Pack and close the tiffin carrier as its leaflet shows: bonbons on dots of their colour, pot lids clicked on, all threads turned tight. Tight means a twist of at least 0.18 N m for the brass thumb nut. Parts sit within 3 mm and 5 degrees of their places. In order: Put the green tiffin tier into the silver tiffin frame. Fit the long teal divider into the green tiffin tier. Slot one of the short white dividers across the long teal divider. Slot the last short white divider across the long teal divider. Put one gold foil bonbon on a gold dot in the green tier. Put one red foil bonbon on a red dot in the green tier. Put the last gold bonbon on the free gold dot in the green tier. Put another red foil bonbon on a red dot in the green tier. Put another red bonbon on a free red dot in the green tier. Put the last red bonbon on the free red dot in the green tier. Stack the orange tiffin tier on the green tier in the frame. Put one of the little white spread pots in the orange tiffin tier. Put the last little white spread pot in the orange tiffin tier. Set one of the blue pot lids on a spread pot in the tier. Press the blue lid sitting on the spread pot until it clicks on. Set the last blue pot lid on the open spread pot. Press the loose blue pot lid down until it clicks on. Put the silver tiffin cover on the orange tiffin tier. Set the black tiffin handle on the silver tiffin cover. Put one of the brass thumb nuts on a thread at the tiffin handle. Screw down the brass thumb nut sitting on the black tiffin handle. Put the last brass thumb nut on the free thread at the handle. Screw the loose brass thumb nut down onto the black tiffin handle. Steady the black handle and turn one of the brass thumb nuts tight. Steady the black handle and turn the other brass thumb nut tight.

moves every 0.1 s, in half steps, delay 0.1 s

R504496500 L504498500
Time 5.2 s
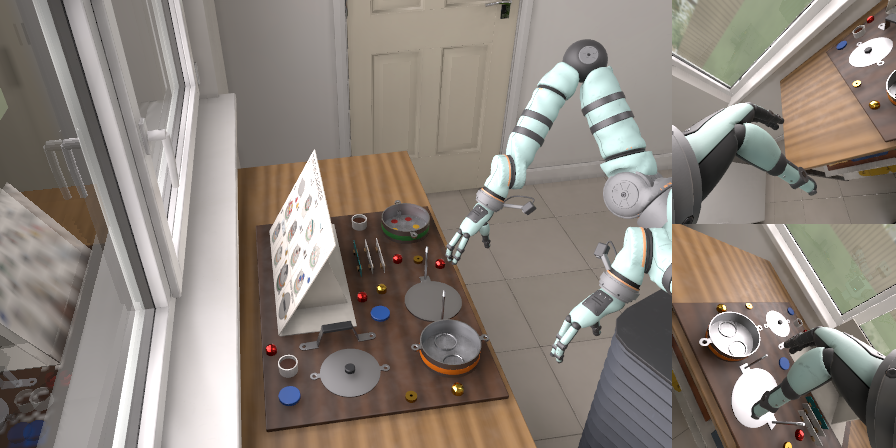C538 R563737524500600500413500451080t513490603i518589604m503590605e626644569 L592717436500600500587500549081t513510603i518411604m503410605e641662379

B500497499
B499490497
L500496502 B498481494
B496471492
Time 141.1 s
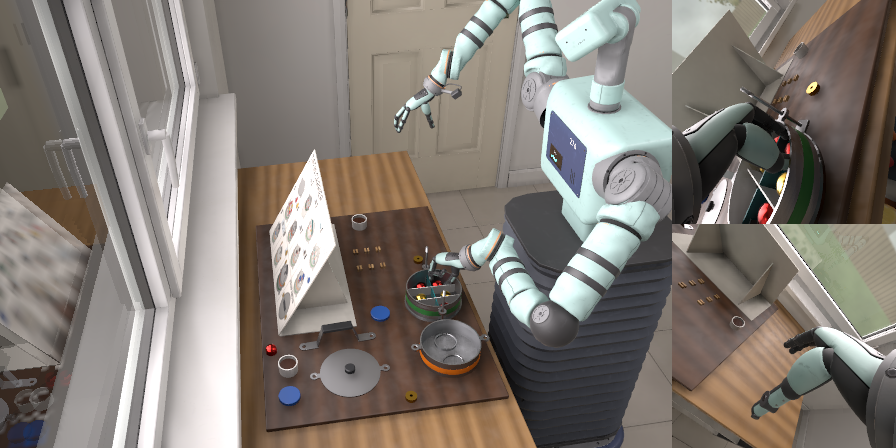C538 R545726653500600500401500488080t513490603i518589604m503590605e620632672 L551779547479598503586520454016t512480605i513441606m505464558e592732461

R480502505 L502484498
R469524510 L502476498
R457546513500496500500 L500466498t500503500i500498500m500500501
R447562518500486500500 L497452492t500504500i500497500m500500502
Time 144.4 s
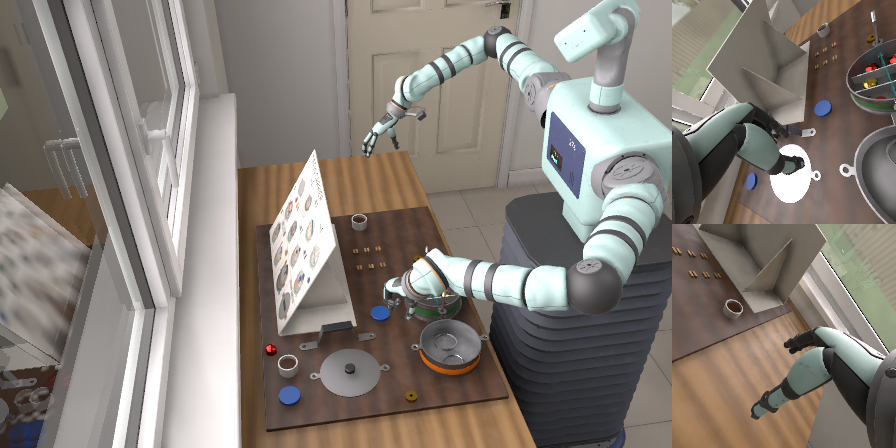C538 R524750663500600500406500465080t513490603i518589604m503590605e610679691 L519750493501600500571499430021t513484605i513438606m505464562e594684435

B484531445
B481536436
B480539431
B480539431
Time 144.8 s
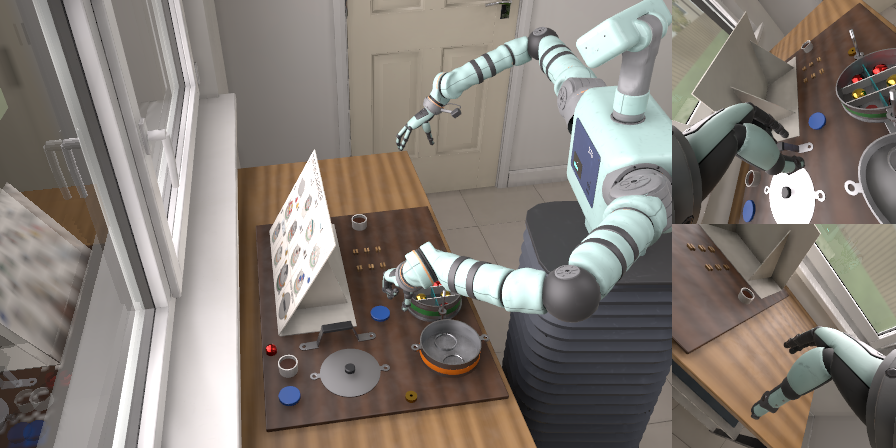C538 R553749668500600500402500482080t513490603i518589604m503590605e639679682 L519749500500600500558500418021t513484605i513438606m505464562e583684432

B481536435
B483532442
B486526453
B490519466
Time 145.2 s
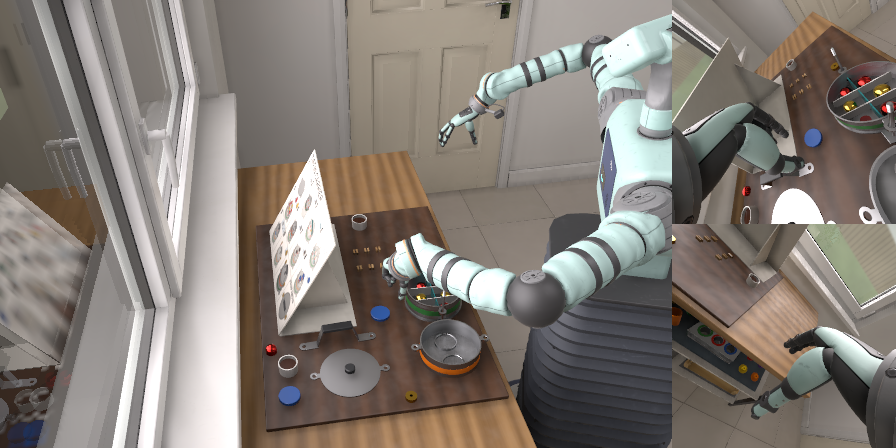C538 R584749668500600500400500501080t513490603i518589604m503590605e672680665 L519749510500600500541500409021t513484605i513438606m505464562e568684431

B495510481
hold
hold
hold
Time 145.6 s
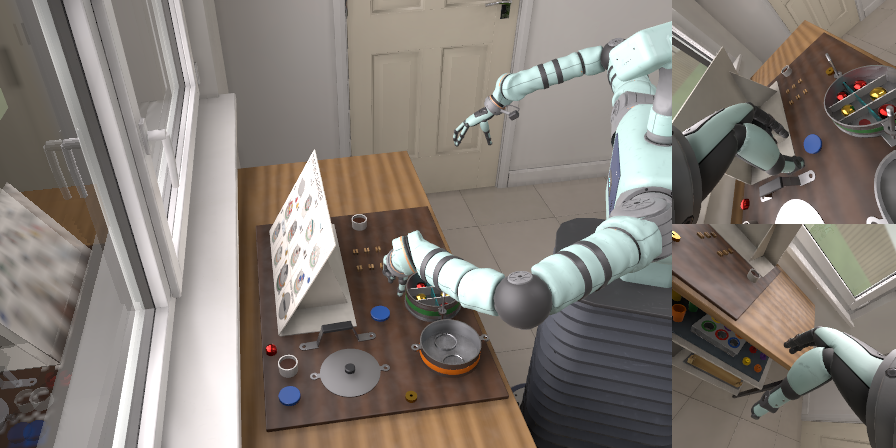C538 R592749667500600500400500506080t513490603i518589604m503590605e683680657 L519749512500600500537500407021t513484605i513438606m505464562e563684432

hold
hold
hold
hold
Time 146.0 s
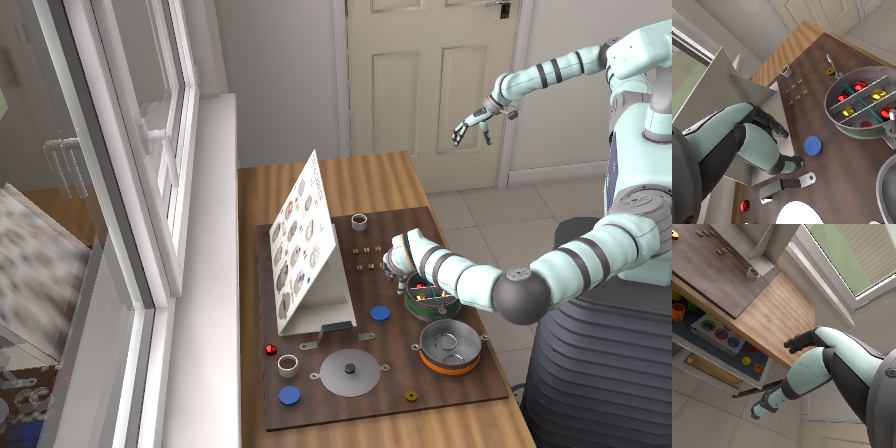C538 R592749667500600500400500506080t513490603i518589604m503590605e683679658 L519749513500600500537500407021t513484605i513438606m505464562e563684431

hold
hold
R502498500
hold
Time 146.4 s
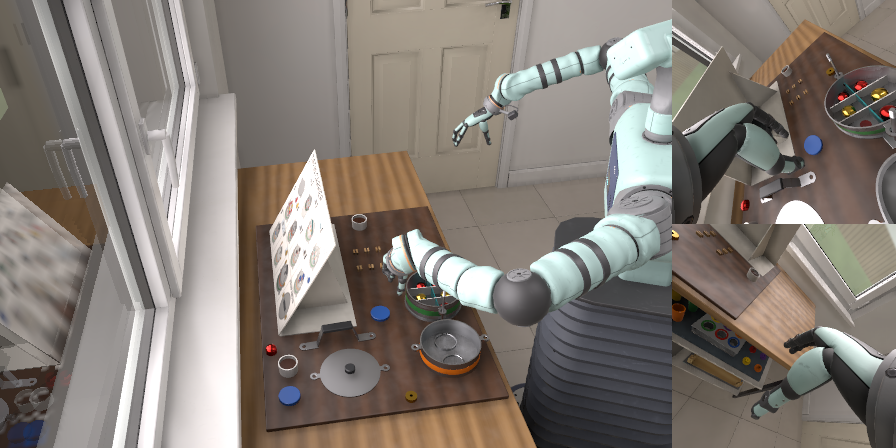C538 R591749668500600500400500506080t513490603i518589604m503590605e683680658 L519749513500600500537500407021t513484605i513438606m505464562e563684431

R502498498
R502502498e498508500 L502496498e498504500
R502508498 L502496498e500506496
R502512498 Le498508498
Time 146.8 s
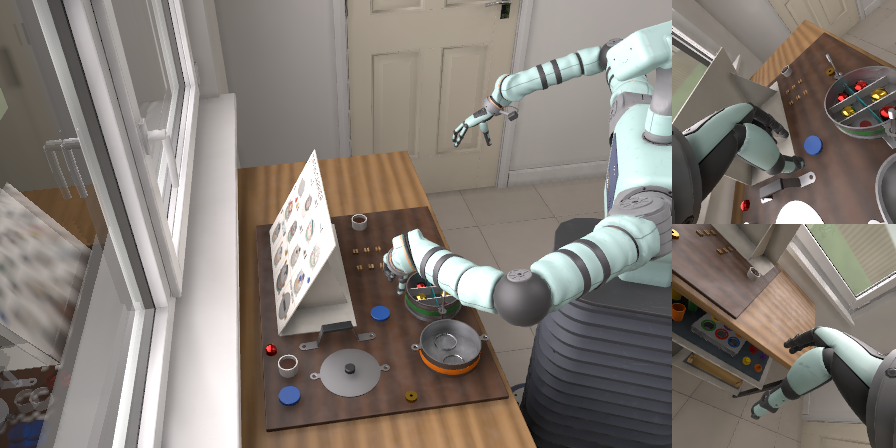C538 R592751667500600500400500506080t513490603i518589604m503590605e682681658 L519750513500600500537500407021t513484605i513438606m505464562e563685431

R502512498e496512500 Le498506498
R502516498e496516500 Le498510498
R502520498e494518500 L502494498e498512496
R502522498e494518500 Le498512496
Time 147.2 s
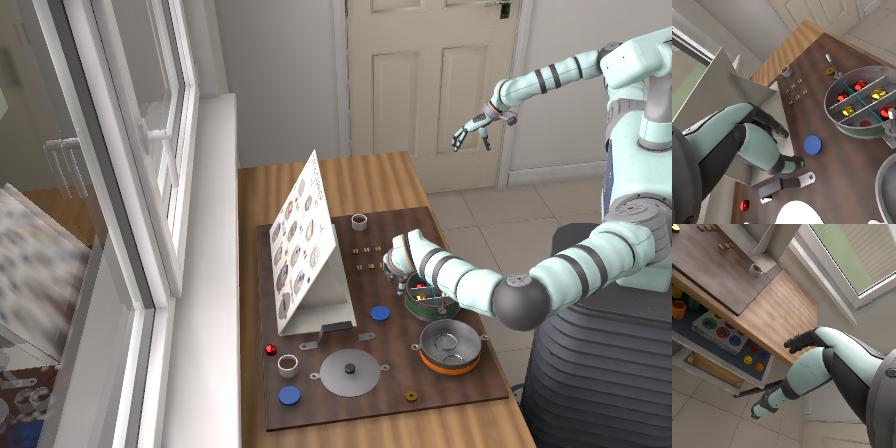C538 R592755668500600500400500506080t513490603i518589604m503590605e682683658 L519749513500600500537500407021t513484605i513438606m505464562e563686430

R502524498e492518501 Le498516496
R502526500e492518501 Le498516496
R502532498e490520501 Le498518496
R502532498e488520501 Le496520496
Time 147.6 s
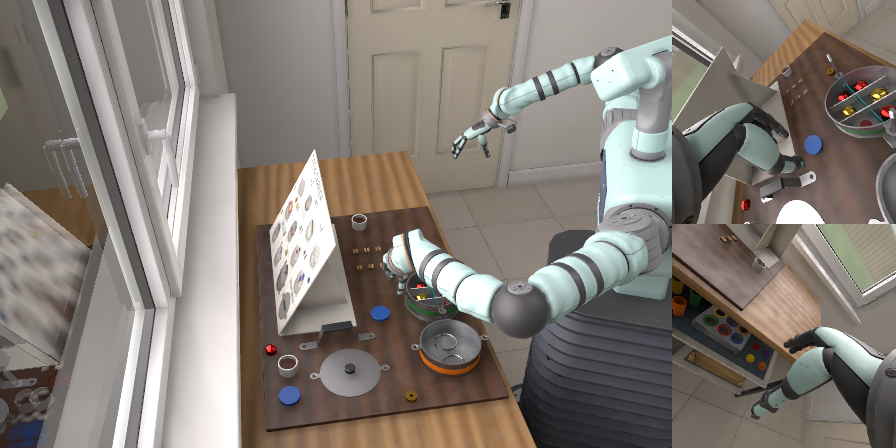C538 R591762668500600500400500506080t513490603i518589604m503590605e680687658 L519749513500600500537500407021t513484605i513438606m505464562e562690429

R502534498e486518499 Le496520494
R502536498e480512497 Le496524494
R502538498500500498500e474504496 L502494498e496526494
R502540498e470502496 Le496528494
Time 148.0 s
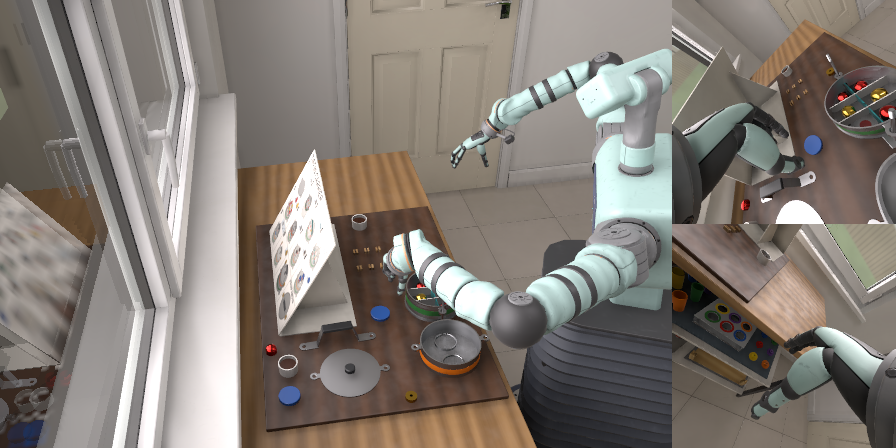C538 R591770668500600500400500506080t513490603i518589604m503590605e678689658 L519749513500600500537500407021t513484605i513438606m505464562e562693428

R502540496e467506494 Le496528496
R502540496e467510494 Le494528496
R502542498e469514494 Le494530498
R502540502e471518494 L502496500e494532498
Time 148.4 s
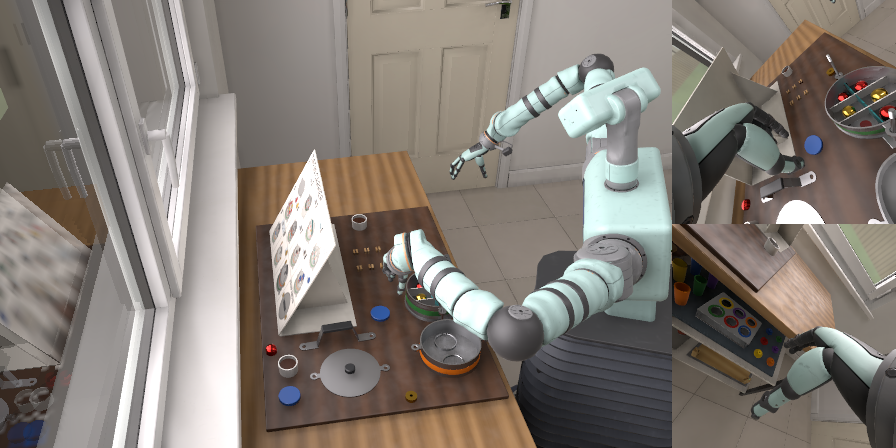C538 R591782667501600500400501506080t513490603i518589604m503590605e669690656 L519749513500600500537500407021t513484605i513438606m505464562e561701426

R502540502e478526496 Le494534498
R502542500e486534497 Le492536499
R504542498e490538499 Le492538501
R504540500e492538499 Le492538501
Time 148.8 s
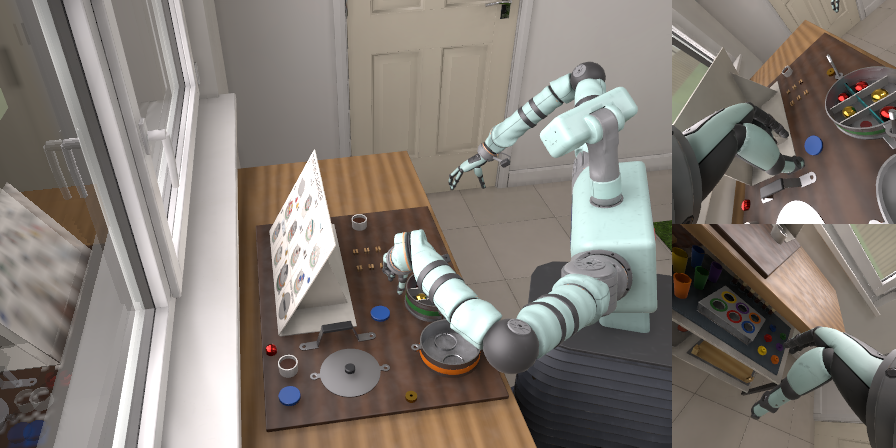C538 R591790667501600500400501506080t513490603i518589604m503590605e666694655 L519749513500600500537500407021t513484605i513438606m505464562e560706426

R504538500e494540498 Le490538501
R504538500e494542498 Le488540503
R502536500e496542498 L502498498e488540503
R502534500e498542496 Le486540505
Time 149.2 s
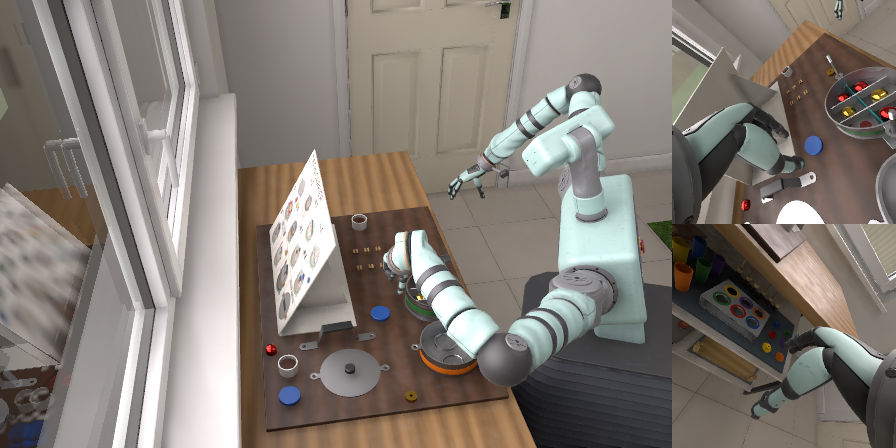C538 R591801667501600500400501506080t513490603i518589604m503590605e664705654 L519749513500600500537500407021t513484605i513438606m505464562e558717426

R504534500e500542494 Le484544507
R504532500e501544492 Le482546507
R502526500e501542492 Le481544509
R502524498e500538496 Le483538509
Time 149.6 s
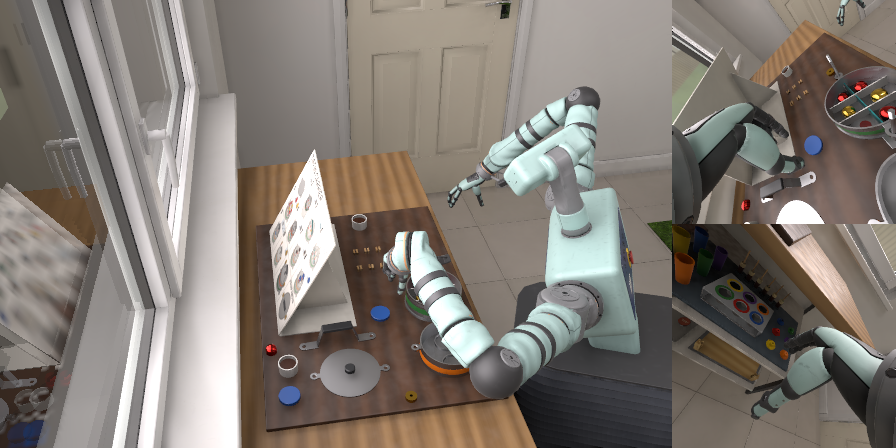C538 R591808667501600500400501506080t513490603i518589604m503590605e665714652 L519749513500600500537500407021t513484605i513438606m505464562e555726427

R502522500e500534498 L502498498e484532507
R504522500e498532500 Le484528507
R504520500e498528500 L502502500e485526509
R502514500e500526500 Le487522509
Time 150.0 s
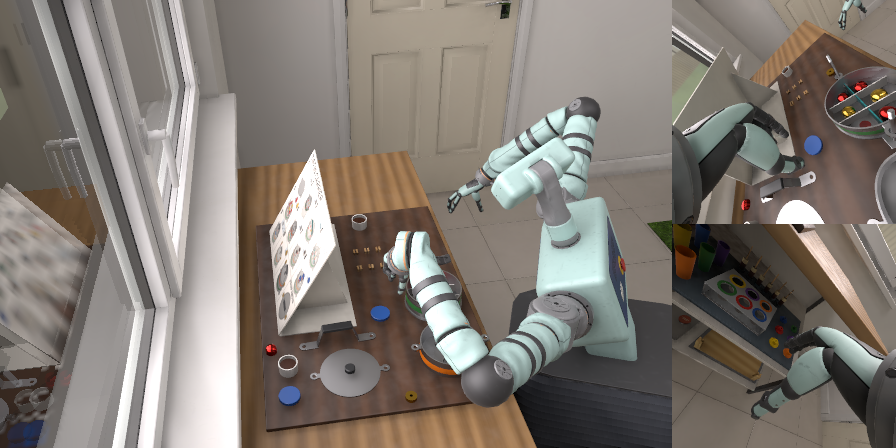C538 R592813667501600500400501506080t513490603i518589604m503590605e666720651 L519749513500600500537500407021t513484605i513438606m505464562e553732428

R502512500e500522500 Le486520507
R502508500500500502500e498518500 L500500498
R502504498e498514502
Re498510504
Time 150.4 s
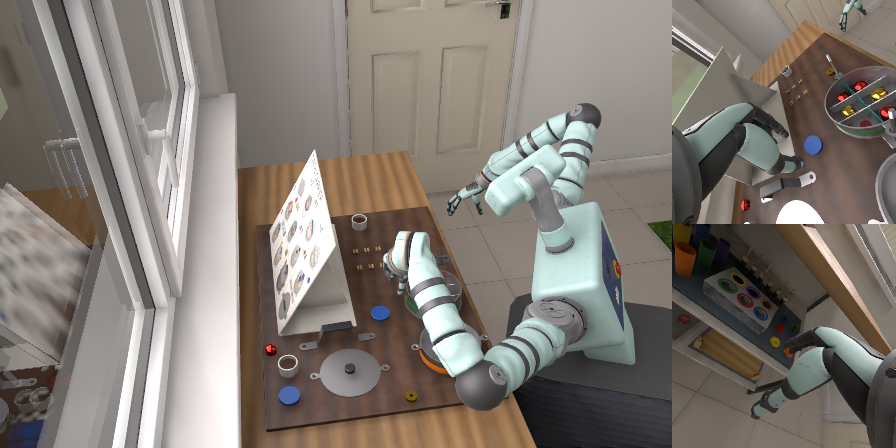C538 R591816667500600500400500506080t513490603i518589604m503590605e667723650 L519749513500600500537500407021t513484605i513438606m505464562e551735429

hold
hold
hold
L505486486
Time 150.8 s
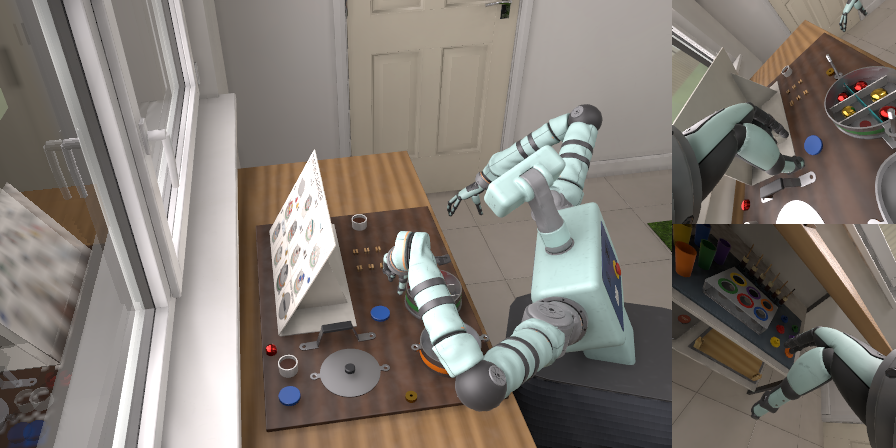C538 R592816667500600500400500506080t513490603i518589604m503590605e668724650 L519749513500600500537500407021t513484605i513438606m505464562e551735429

L504472470
L481478457500498500500
L452492453500494500500
L425512457498486500500
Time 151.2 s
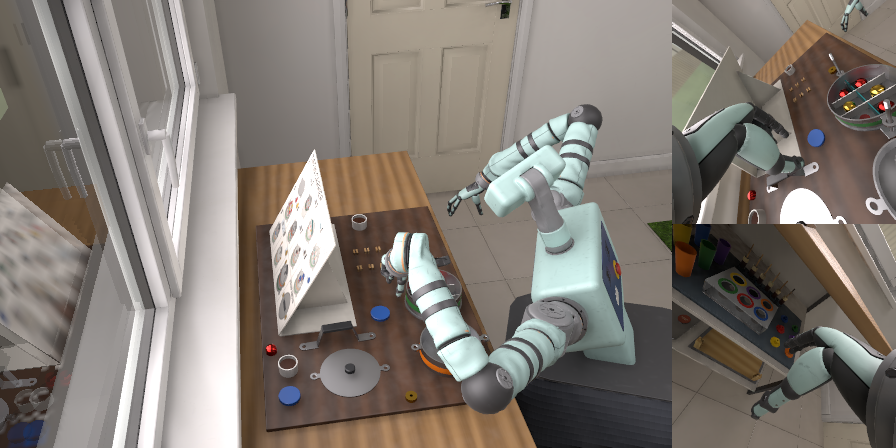C538 R592816667500600500400500506080t513490603i518589604m503590605e668724650 L516745506500600500538500407021t513484605i513438606m505464562e554735427

L407528465496478500500
L400536475496474500500
L400538481496472500500
L401540485496472502500
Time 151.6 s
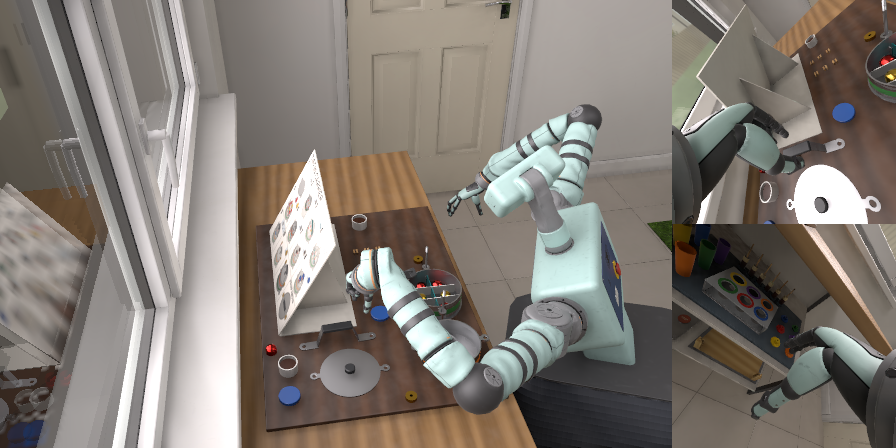C538 R591816667500600500400500506080t513490603i518589604m503590605e668724650 L496751499502600498552498415021t513484605i513438606m505464562e550737429

L399542489496472502500
L399544493496472500500
L399544495496472500500e454514550
L400544499496472502500
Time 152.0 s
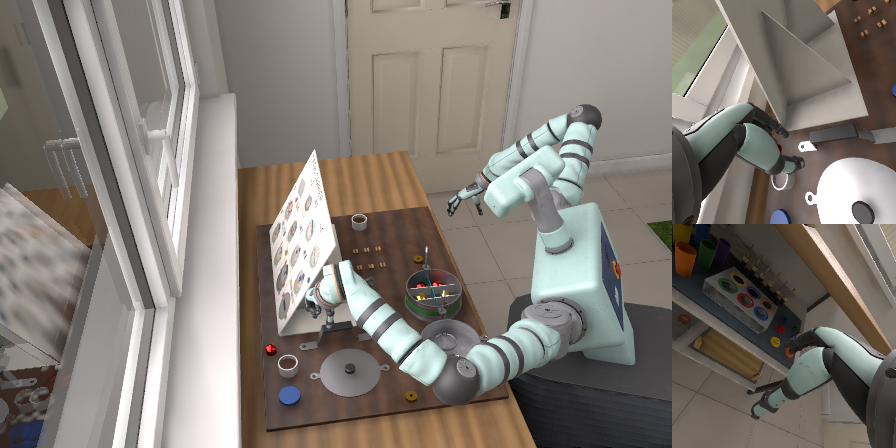C538 R591816667500600500400500506080t513490603i518589604m503590605e668724650 L470762497504600496570495429021t513484605i513438606m505464562e539741439

L400540501496472502500
L402538505496472502500
L410538507496474502500
L436536507496482502500
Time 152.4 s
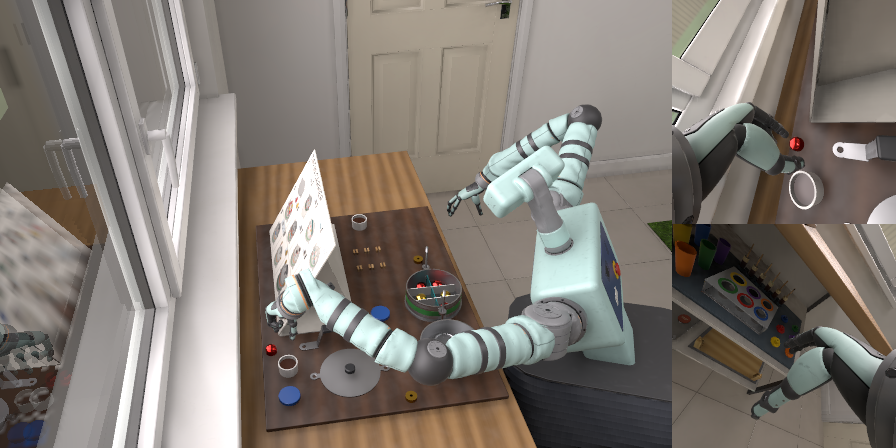C538 R591816667500600500400500506080t513490603i518589604m503590605e668724650 L452770498505600495582493443021t513484605i513438606m505464562e532744451

L466532504498490502500
L488518503
hold
hold
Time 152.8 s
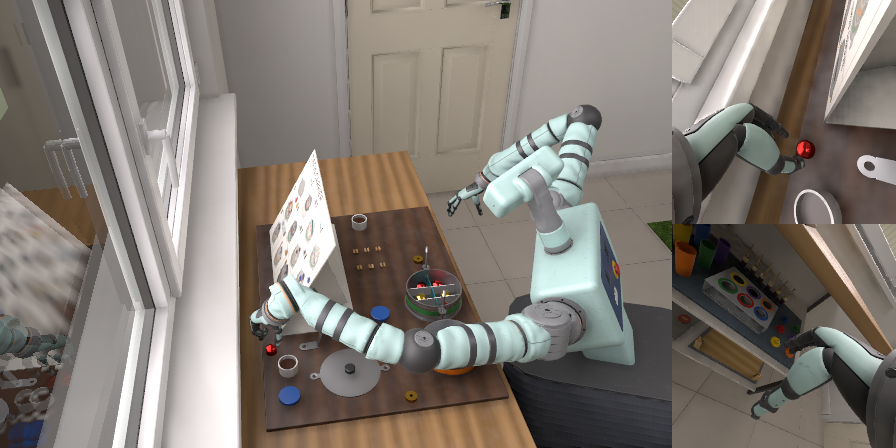C538 R591816667500600500400500506080t513490603i518589604m503590605e668724650 L444776499505600494585492449021t513484605i513438606m505464562e527747460

hold
hold
hold
L504512498
L504526498500498502500
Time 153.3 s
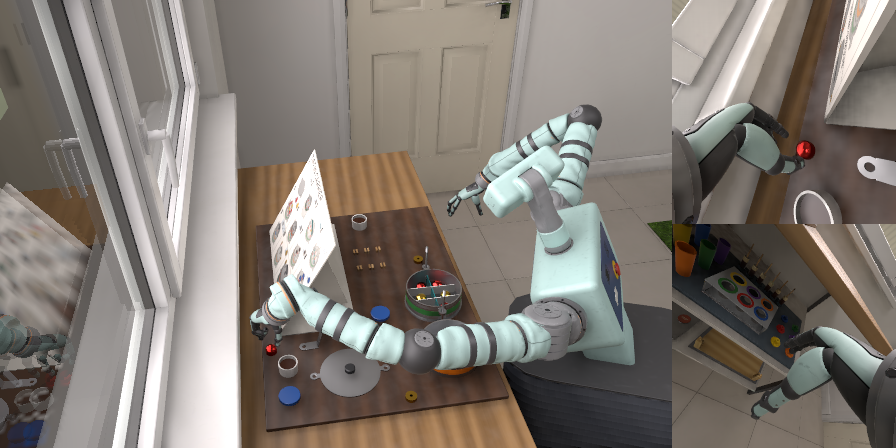C538 R592816667500600500400500506080t513490603i518589604m503590605e668724650 L444777499505600494585493449021t513484605i513438606m505464562e527748460

L504530500
L502526500
L502516498
hold
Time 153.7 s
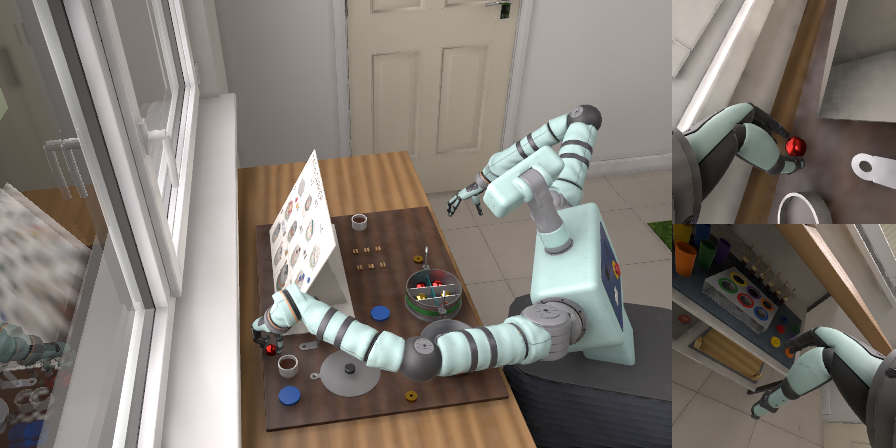C538 R591816667500600500400500506080t513490603i518589604m503590605e668724650 L444783499504600494586493449021t513484605i513438606m505464562e528750458

hold
Lt500495500i500504500
Lt500493500i500506500
Li500506500
Lt500494500i500506500
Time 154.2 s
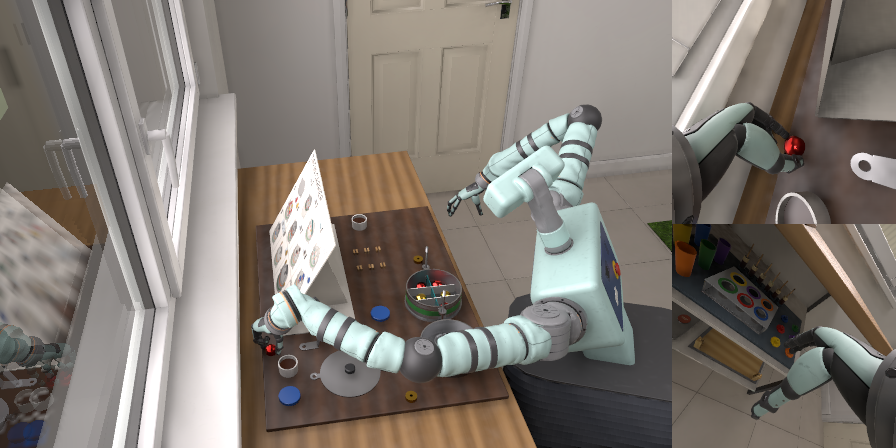C538 R592816667500600500400500506080t513490603i518589604m503590605e668724650 L444783499504600494586493449016t513481605i513440606m505464562e528750458

Lt500499499i500502499
Lt500495499i500506499m500500499
L504494500m500500498
L506478500m500500497
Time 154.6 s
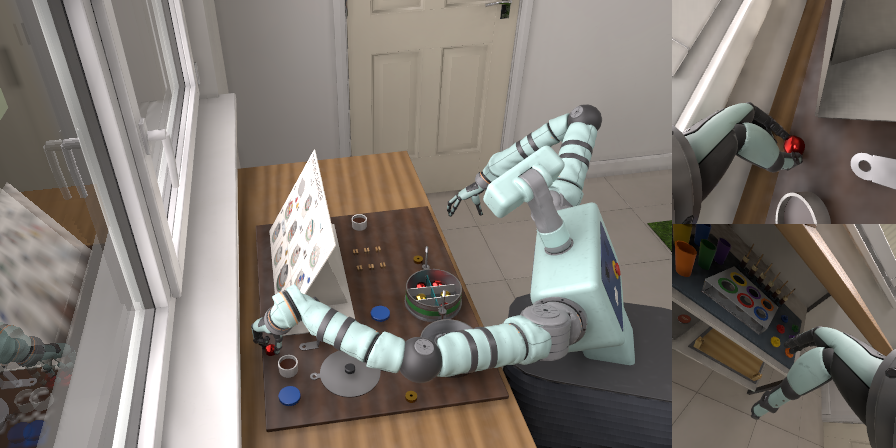C538 R592816667500600500400500506080t513490603i518589604m503590605e668724650 L444783499504600494586493449013t513479605i513443606m505464562e528750458

R502496500 L512460497i501505499
L538452495m500500498
L566448493498498498500m500500498e527472452
L586446492e536466441
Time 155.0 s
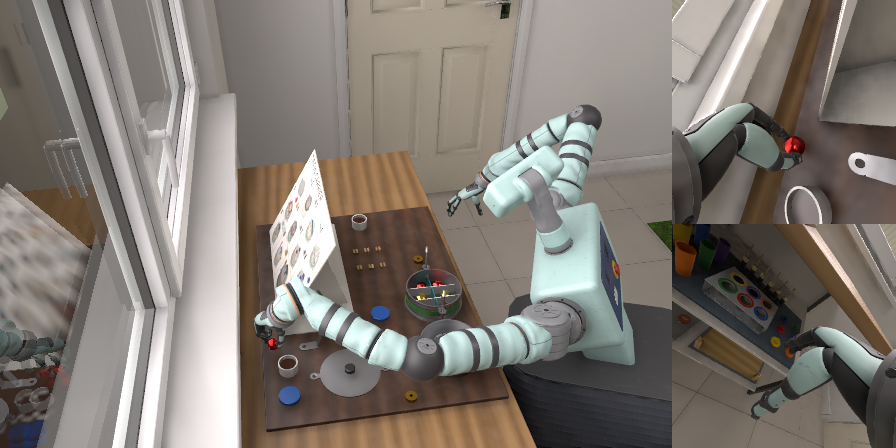C538 R591816667500600500400500506080t513490603i518589604m503590605e668725650 L450775498504600494586493450012t513478605i513444606m505464559e531746451

L594446495t500494499i500505499e538472443
L598452501e538476449
L601456505500498496500e541472457
L605462508e535480463
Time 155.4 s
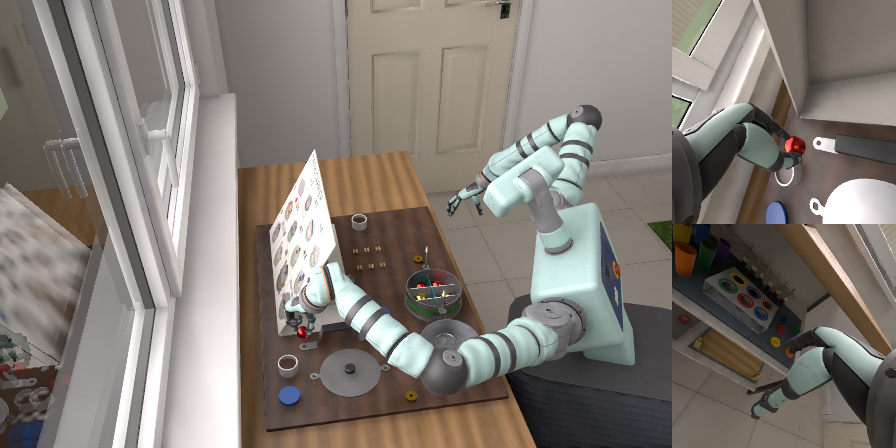C538 R591816667500600500400500506080t513490603i518589604m503590605e668724650 L467766498504600493587493450011t512478605i512444606m505464558e538741441

L603470514500498496500e532486470
L602474525
L601480533500498496500
L583488542
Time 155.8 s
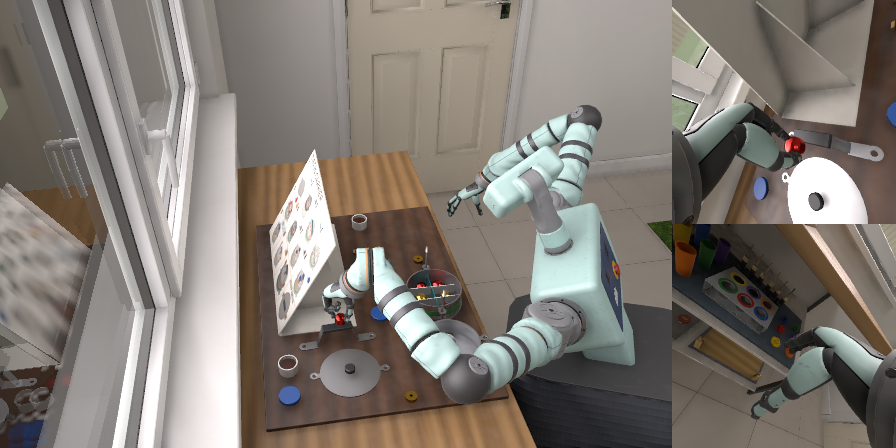C538 R591816667500600500400500506080t513490603i518589604m503590605e668725650 L489760501505600492587492452011t512477605i512444606m505464558e546736433

L560494552
L530498554500500498500
L507500546
L500500526500500498500
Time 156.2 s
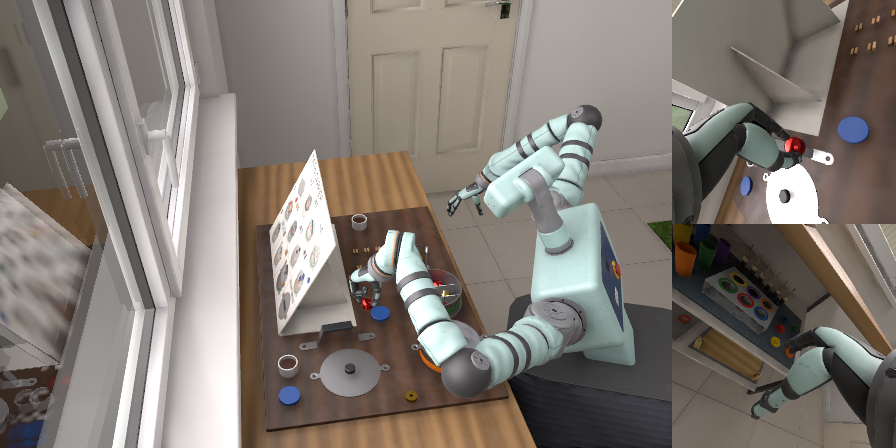C538 R591816667500600500400500506080t513490603i518589604m503590605e668725650 L502758512506599492588491453011t512477605i512444606m505464558e543733438

hold
hold
hold
hold
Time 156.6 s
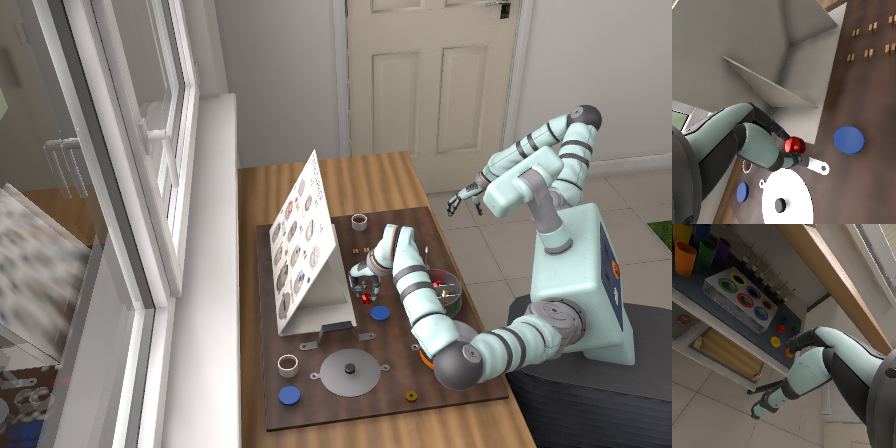C538 R592816667500600500400500506080t513490603i518589604m503590605e668725650 L502759514507599492588490453011t512477605i512444606m505464558e543733439

R502494500
R502488500e498496506 L502500498e500494502
R502482500e501490508 L502500498e502486500
R504476500e499484510 Le504482500
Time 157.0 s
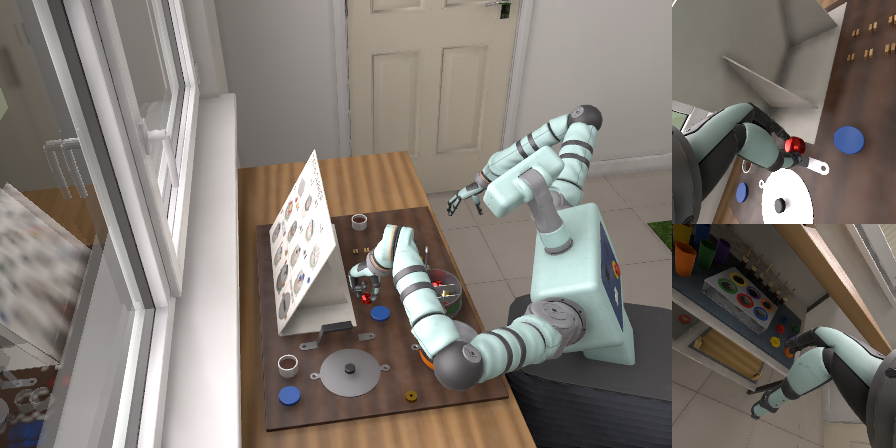C538 R591815667500600500400500506080t513490603i518589604m503590605e669724650 L502759515507599492588490453011t512477605i512444606m505464558e543733439

R504474498e499480510 Le504480502
R502472498500500502500e497476512 Le504476502
R502468500e497472512 Le504474502
R502464500e497468512 Le506470502
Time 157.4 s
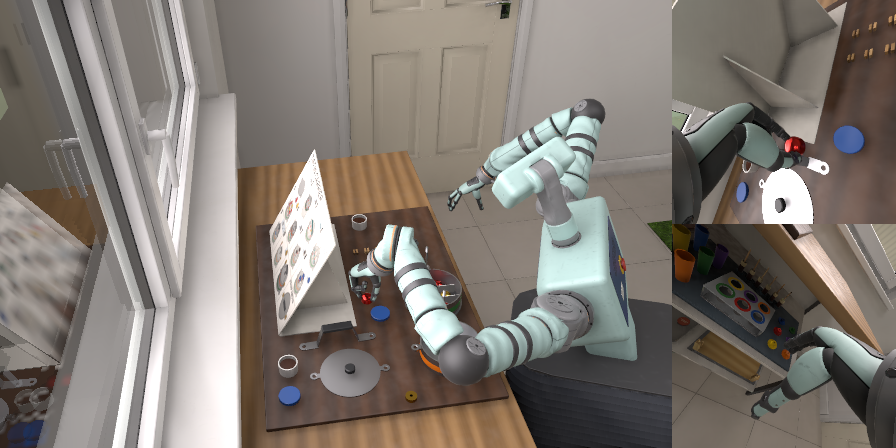C538 R592810667499600500400499506080t513490603i518589604m503590605e670720651 L502759514507599492588490453011t512477605i512444606m505464558e545728438

R502460500e497464512 L502502498e506468502
R504458500e497462512 Le506466504
R502456500e499462512 Le506466504
R502456500e499464512 Le506466506
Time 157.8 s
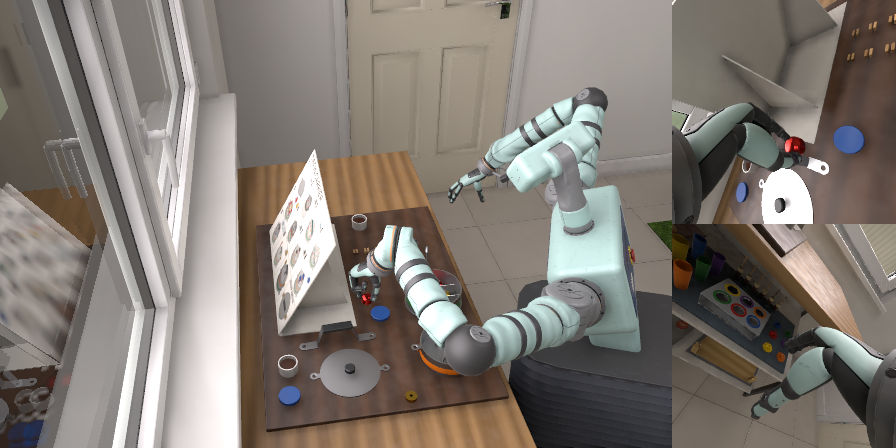C538 R592801667499600500400499506080t513490603i518589604m503590605e670711652 L502759514507599492588490453011t512477605i512444606m505464558e547720437

R502456500e501464510 Le504466506
R502456500e501466508 Le504470506
R502456500e503468508 L500498498e504474506
R502454500e505468508 Le505472508
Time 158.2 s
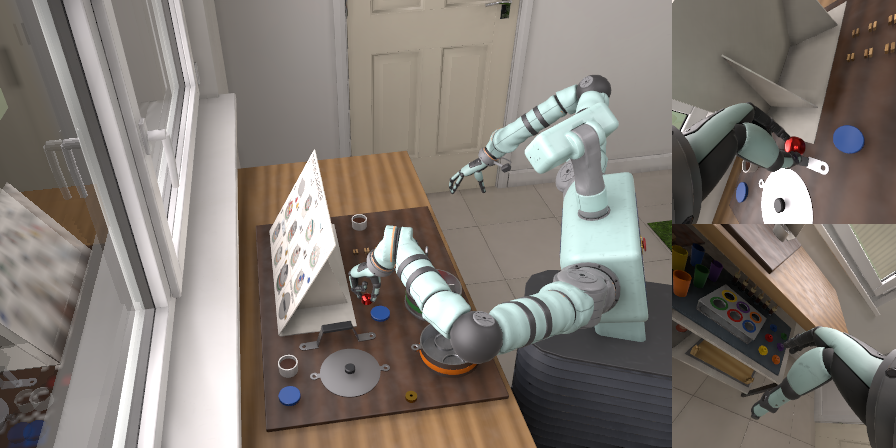C538 R592792667499600500400499506080t513490603i518589604m503590605e671703654 L502759514507599492588490453011t512477605i512444606m505464558e549713438

R502456498e503468508 Le505470508
R504460500e503472508 L504498498e505472508
R502462500e503474508 Le505474510
R500464500e503476508 L500496498e505476510
